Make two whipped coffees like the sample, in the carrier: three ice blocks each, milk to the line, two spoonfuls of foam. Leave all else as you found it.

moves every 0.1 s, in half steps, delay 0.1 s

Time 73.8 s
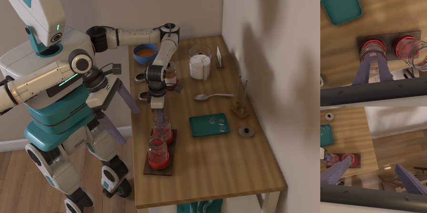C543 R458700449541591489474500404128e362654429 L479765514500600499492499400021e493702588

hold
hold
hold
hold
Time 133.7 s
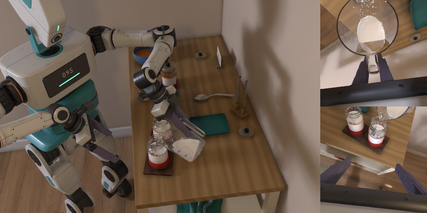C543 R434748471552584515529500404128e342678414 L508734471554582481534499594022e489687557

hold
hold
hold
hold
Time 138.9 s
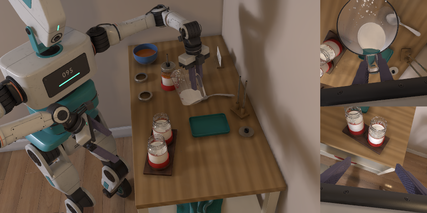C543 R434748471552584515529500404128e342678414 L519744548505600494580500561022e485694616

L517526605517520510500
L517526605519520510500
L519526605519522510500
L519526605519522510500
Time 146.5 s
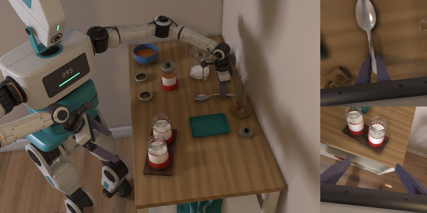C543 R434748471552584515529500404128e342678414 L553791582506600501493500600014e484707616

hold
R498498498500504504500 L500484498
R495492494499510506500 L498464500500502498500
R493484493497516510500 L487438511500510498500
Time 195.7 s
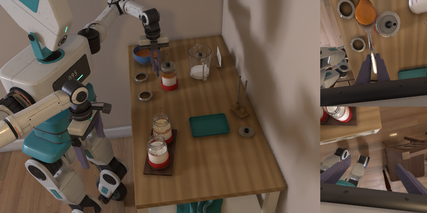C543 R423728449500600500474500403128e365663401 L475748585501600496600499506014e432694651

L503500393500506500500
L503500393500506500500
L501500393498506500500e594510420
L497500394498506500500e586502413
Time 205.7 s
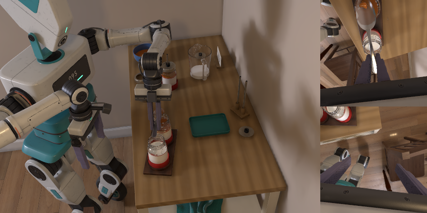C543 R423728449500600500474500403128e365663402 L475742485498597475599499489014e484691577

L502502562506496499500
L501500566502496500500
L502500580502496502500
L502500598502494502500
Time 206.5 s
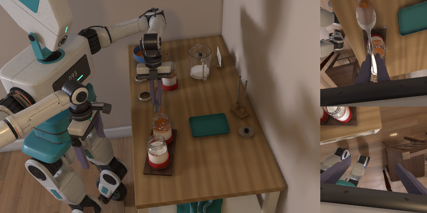C543 R423728449500600500474500403128e365664401 L476742523500598478600499497014e478693608

L501500610502494502500
L503500610502494502500
L503500608502494500500
L503500608502494500500
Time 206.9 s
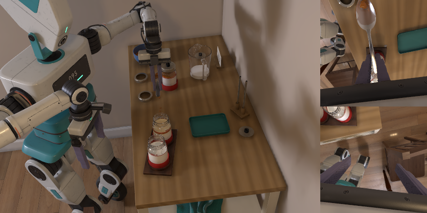C543 R423728449500600500474500403128e365664401 L477742547501598479600499502014e464695630

L501500608500494502500
L499500609500494502500
L499502609502492500500
Re500500500 L497502609502492500500e400510540
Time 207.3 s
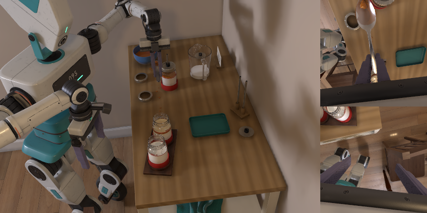C543 R423728449500600500474500403128e365664401 L477742572502598478600500507014e441696647

L495502609500494500500e401514530
L491502607500494500500e402512522
L483504608500494500500e405510514
L477508605500494500500e406514508
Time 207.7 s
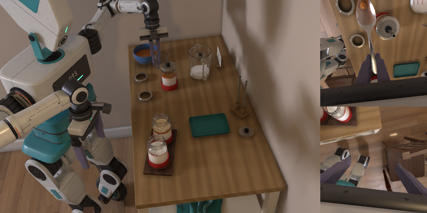C543 R423728449500600500474500403128e365664401 L475743596503597477599500512014e418698655

L472514603500494500500
L472518601498496500500
L472528599496496500500
L472538595496498500500e441516490
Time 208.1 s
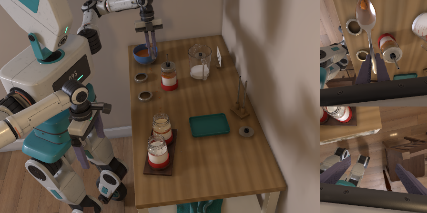C543 R423728449500600500474500403128e365664401 L469746618504597474599500516014e398701655

L473544591496498498500e446520487
L474546583496498498500e459516488
L480540564e475510493
L488528543500500500500
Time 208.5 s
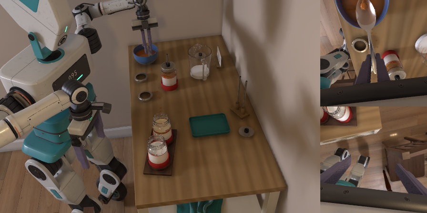C543 R423728449500600500474500403128e365663401 L463756638505595470598500517014e386704653

L496512521
hold
hold
hold
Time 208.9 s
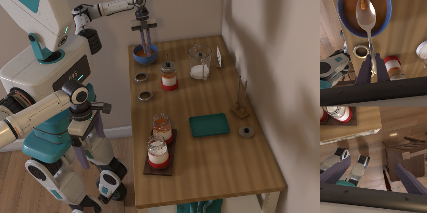C543 R423728449500600500474500403128e365664401 L462759642505595470599500517014e384705652

hold
L500500500
hold
hold
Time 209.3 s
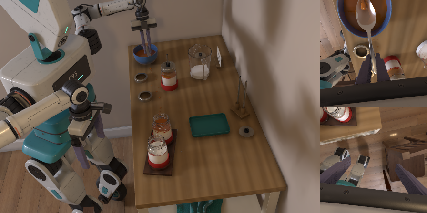C543 R423728449500600500474500403128e365664401 L462759642505595470599500517014e384705652

hold
hold
hold
hold
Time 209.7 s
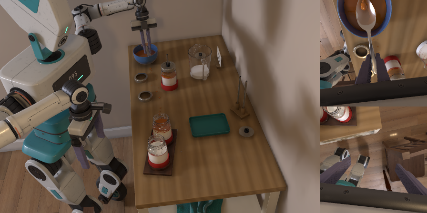C543 R423728449500600500474500403128e365664401 L462759642505595470599500517014e384705652

hold
hold
L498500502492500499500
L497500506479500496500
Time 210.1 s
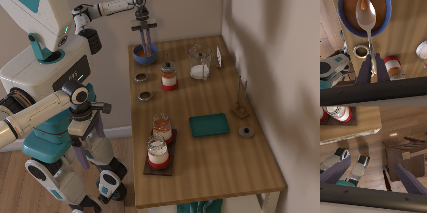C543 R423728449500600500474500403128e365664401 L462759642506595469599500517014e384705652

L495502513467500493500
L494504517459500492500e506504501
L496512517461500494500e512502503
L495522515469500495500e517502504
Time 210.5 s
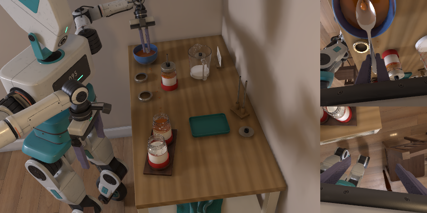C543 R423728449500600500475500403128e365664401 L461760645510583445598500517014e385708652

L497530508484500498500e517496506
L499536506e508498503
L499534508506500501500e504500502
L499530508514500503500
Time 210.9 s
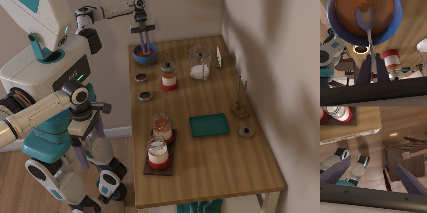C543 R423728449500600500474500403128e365664401 L460767646511576437599500517014e388708653

L499524506528500503500
L498518502539500506500
L500510496545500507500
L503508492549500509500
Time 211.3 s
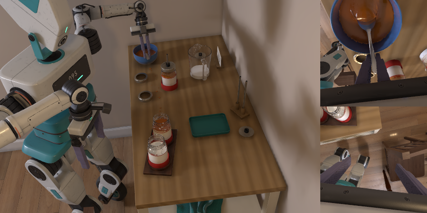C543 R423728449500600500474500403128e365664402 L460772647508590456599500517014e385705652

L503510490549500509500e500460502
L501510490545500507500e510472503
L501504494535500504500
L502498498524500504500
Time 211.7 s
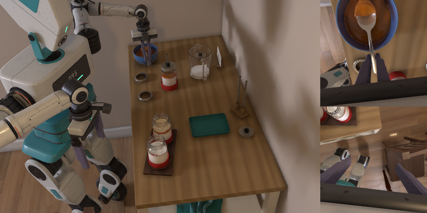C543 R423728449500600500474500403128e365663401 L460774645502600491599500517014e385696653

L500496498512500503500
L500496498
L500496500
L500496500
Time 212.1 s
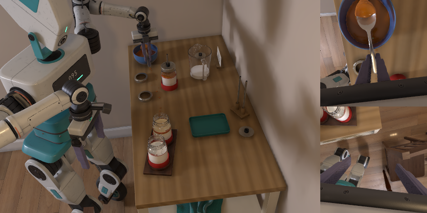C543 R423728449500600500474500403128e365663401 L461773645500600499599500517014e386693653

L500496500502500500500
L500496500
L500496500
L498496500
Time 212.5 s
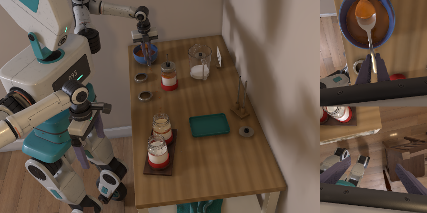C543 R423728449500600500474500403128e365663401 L461772645501600499599500517014e386693653

L498496500
L500496500
L500494500498500500500
L500494500
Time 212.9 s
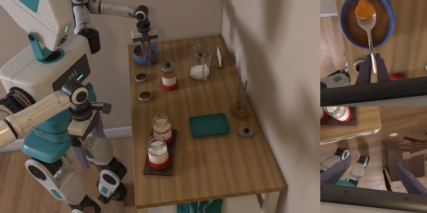C543 R423728449500600500474500403128e365663401 L461771645501600499599500517014e386693653

L500494500496500500500
L500494500
L502496500498500498500
L500496498498500498500
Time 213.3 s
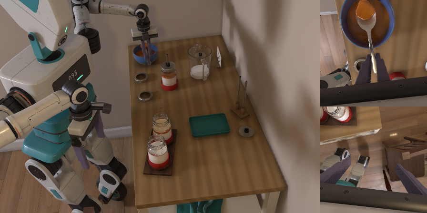C543 R423728449500600500474500403128e365663401 L461770645500600497599500517014e386693653

L500494498496500500500
L500494500
L500496500
L500496500
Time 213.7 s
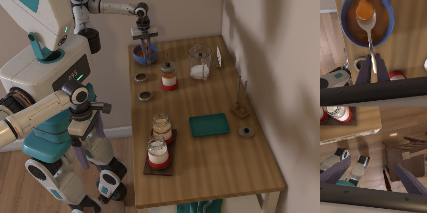C543 R423728449500600500474500403128e365663401 L461769645501600495599500517014e386693653

L500494498
hold
L500496500
hold
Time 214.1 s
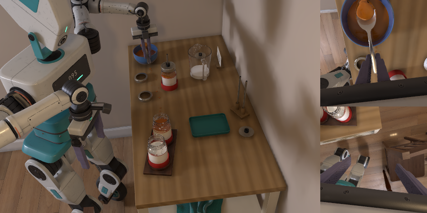C543 R423728449500600500474500403128e365663401 L461768644501600495599500517014e386693653

L500498500
L500498500
hold
hold
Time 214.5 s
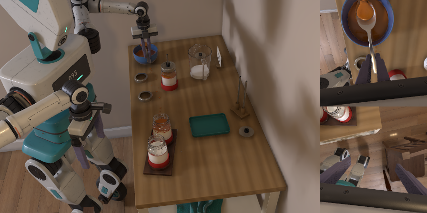C543 R423728449500600500474500403128e365663401 L461767644501600495599500517014e386693653

hold
hold
hold
hold
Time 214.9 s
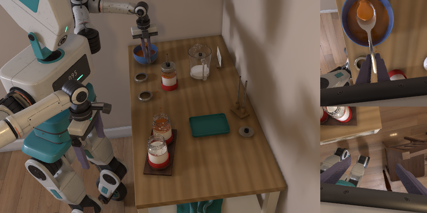C543 R423728449500600500474500403128e365663401 L461767644501600495599500517014e386693653

hold
hold
hold
hold
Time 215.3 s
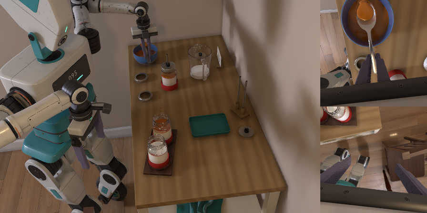C543 R423728449500600500474500403128e365663401 L461767644501600495599500517014e386693653

hold
hold
hold
L501496494504500500500
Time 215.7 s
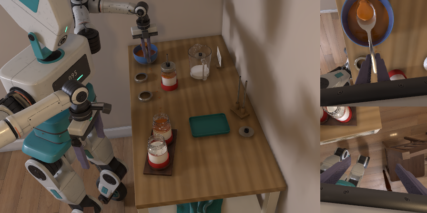C543 R423728449500600500474500403128e365663401 L461767644501600495599500517014e386693653

L505492485506500501500
L509480471
L512466459
L516452442500502500500e527500505
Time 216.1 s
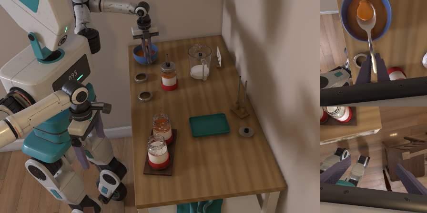C543 R423728449500600500474500403128e365663401 L462764640500600498599500517014e387691653

L521442429498502498500e535502506
L526444417496502498500e549502509
L527450407496502500500e567500509
L530464402498504498500e581502506
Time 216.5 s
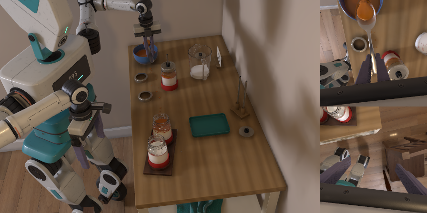C543 R423728449500600500475500403128e365664402 L467752623501600496599499516014e395691655

L530476398498504498500
L529486394
L525496393498502498500
L521500391
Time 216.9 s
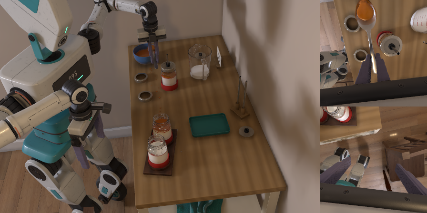C543 R423728449500600500474500403128e365664402 L473747600502600496599499513014e415692655

L517500392498502500500
L511498392
L509500393
L507500391
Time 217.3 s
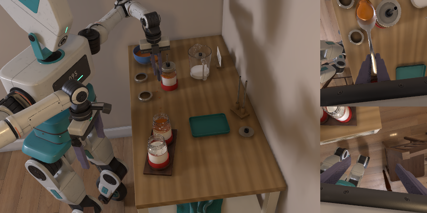C543 R423728449500600500474500403128e365664402 L477747577502600495599499512014e441695648

L505498389e604516421
L503498389498500500500e594506414
L501500391e583510405
L501498391e574512398
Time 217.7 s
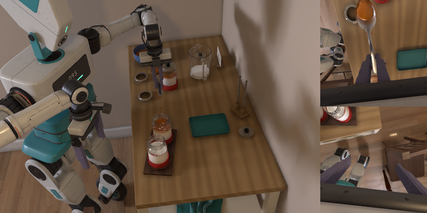C543 R423728449500600500474500403128e365663401 L477747552501600495599499512014e464699630

L501498389e563506393
L501500389e551500394
L501500389
L501500389e531488394
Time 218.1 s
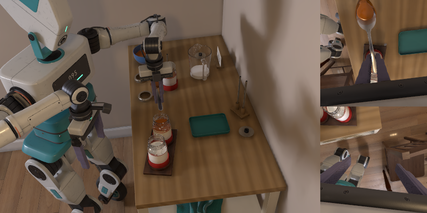C543 R423728449500600500474500403128e365663401 L478747528501600495599499512014e479700606

L501500391e522476399
L501498391e514478398
L503498391e504486399
L503500391
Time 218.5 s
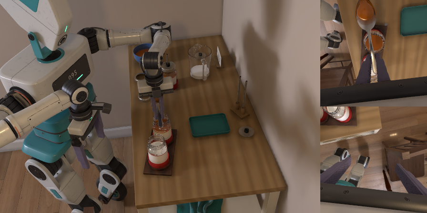C543 R423728449500600500474500403128e365663401 L478747503501600495599499512014e484697582

L503496389496500500500
L501494391494500499500
L502494397492500499500
L503496411
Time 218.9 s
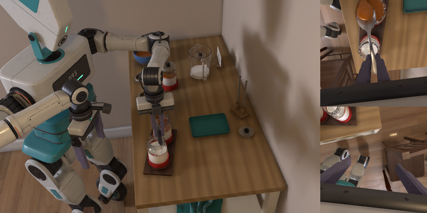C543 R423728449500600500474500403128e365663401 L478746479501600493599500513014e482695560

L505498427
L504502443502502500500
L503504453506500499500
L502504460
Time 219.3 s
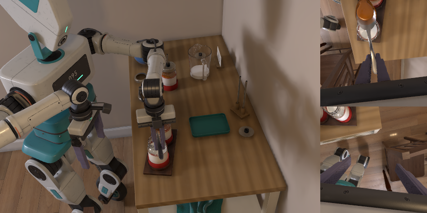C543 R423728449500600500474500403128e365663401 L478747464500600494599500512014e476693544

L500502462
L502500462496502498500
L502502462494500499500
L501508472498500500500
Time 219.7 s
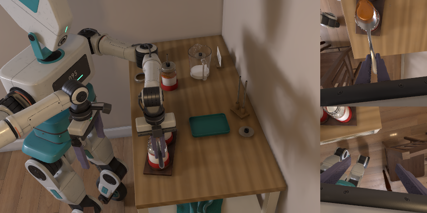C543 R423728449500600500474500403128e365663401 L478747455501600493599500512014e470692534

L500514484504500500500
L499510492
L500504498
hold
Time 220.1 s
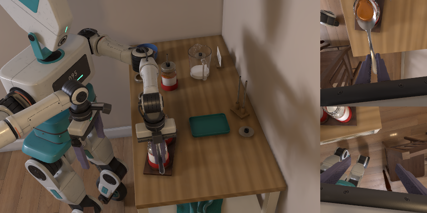C543 R423728449500600500474500403128e365663401 L478749452502600495599499512014e467692529

hold
hold
L498496500498500500500
L498494502492500499500
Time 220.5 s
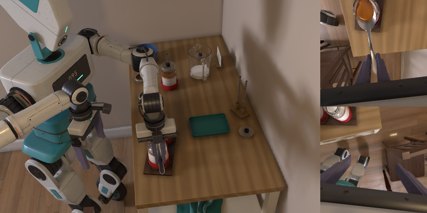C543 R423728449500600500474500403128e365663401 L478749452502600494599499512014e467692529

L500490502484500500500
L500484504478500498500
L498476504470500497500
L499472506464502498500
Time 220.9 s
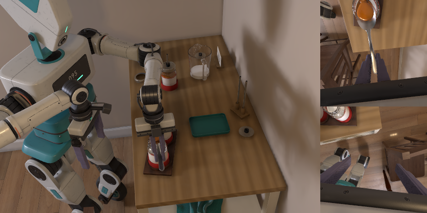C543 R423728449500600500474500403128e365663401 L478746452504598480599499513014e473693538

L499468508462502498500
L497468508459500496500
L495472515457500496500
L494476523457502496500
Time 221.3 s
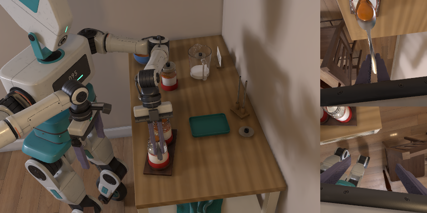C543 R423728449500600500474500403128e365664401 L478740454507587451599500513014e481698557

L495478529457502496500
L495480531457500496500
L495478533457500496500
L495478533459500494500
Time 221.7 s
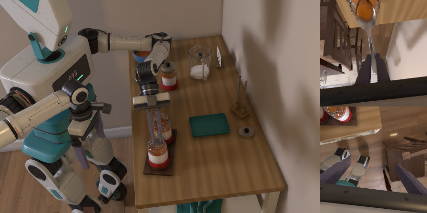C543 R423728449500600500474500403128e365664401 L477735461509566425599500513014e483708580

L495480533459500494500
L495480531461500496500
L497482528468502497500
L496486522474502497500
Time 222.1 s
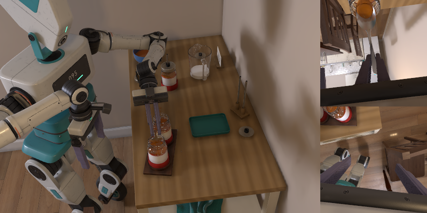C543 R423728449500600500474500403128e365664401 L476730468511540409599500513014e478719600

L497490514482500498500
L499494508490500499500
hold
L500500500
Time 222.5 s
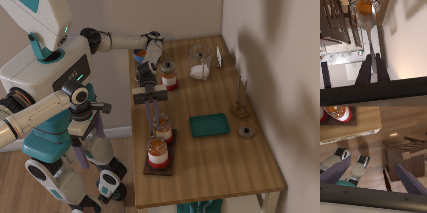C543 R423728449500600500474500403128e365663401 L476728471511529405599500512014e473723609

hold
hold
hold
hold
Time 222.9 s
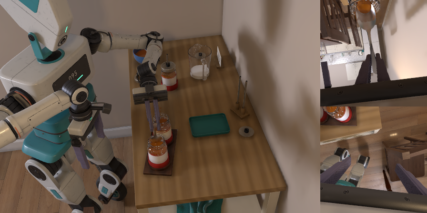C543 R423728449500600500474500403128e365663401 L476728471511529405599500512014e473723609

L500494500
L500492500
L500500500
L500506500
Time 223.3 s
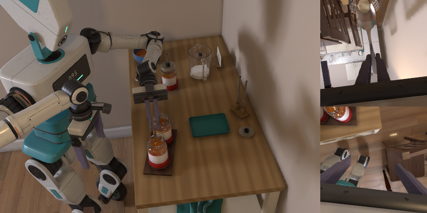C543 R423728449500600500474500403128e365663401 L476727471511529405599500512014e473723609

L500502500
L500494500
L500498500
L500506500
